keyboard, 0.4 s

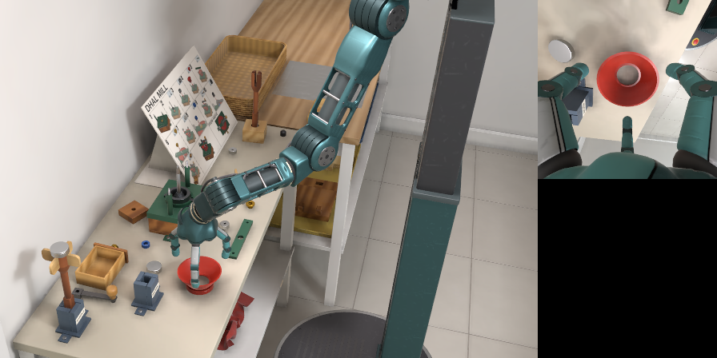R -126 1153 1254, 0 100 0, 85 0 -53, 121, tips 0 -69 153, 60 34 152, -60 34 152. Base. Camera 1229, 2 58 81, 100 -4 0

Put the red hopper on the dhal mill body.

> d1 f5 s1
